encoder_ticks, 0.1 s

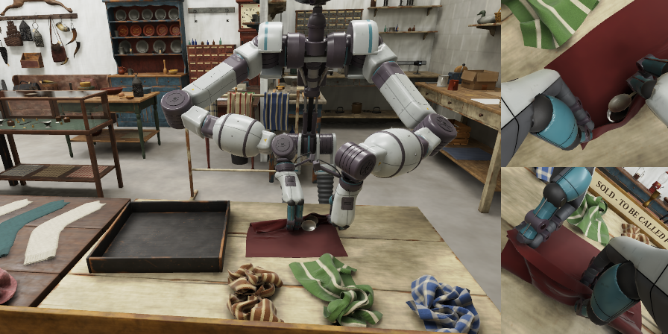R joints 72 45 -91 116 22 -68 77, 592 -82 825, -1 0 -100, 99 14 -1, 15, tips 21 41 153, 30 76 154, 6 75 154. L joints 65 26 -62 85 67 -103 56, 597 47 858, -78 -7 -62, -62 -6 79, 0, tips 21 -50 153, 30 -62 155, 5 -60 154. Torso joints 533. Base. Camera 1575 -107 1402, -93 -11 -36, -11 99 -2
2867,2561,1013,3372,2297,1279,2925,15,21,41,153,30,76,154,6,75,154,2792,2343,1341,3018,2807,881,2686,0,21,-50,153,30,-62,155,5,-60,154,533,0,0,2048

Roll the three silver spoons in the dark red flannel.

2866,2560,1013,3370,2296,1280,2925,0,21,46,152,30,74,153,6,73,154,2794,2337,1344,3001,2815,877,2682,0,22,-60,150,29,-54,152,6,-57,153,533,0,0,2048
